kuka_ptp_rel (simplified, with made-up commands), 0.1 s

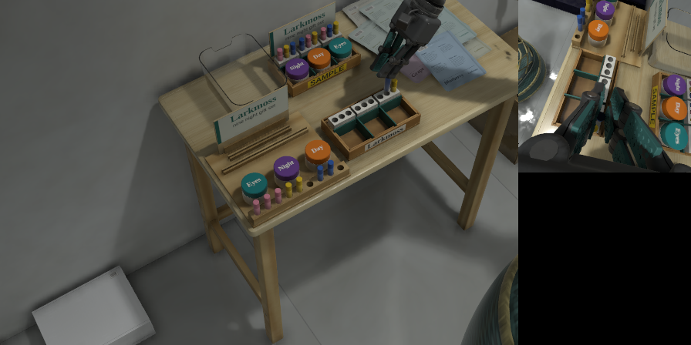R joints 101 42 79 95 -54 -63 -55, 775 -57 142, -9 57 -82, 99 17 0, 12. Torso joints 441. Camera -191 521 1324, 56 -16 -81, -35 -93 -6

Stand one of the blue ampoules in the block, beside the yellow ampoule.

PTP_REL {A1 -0.04, A2 -0.09, A3 -0.24, A4 -0.01, A5 -0.11, A6 0.06, A7 0.03}
GRIP(8.2)
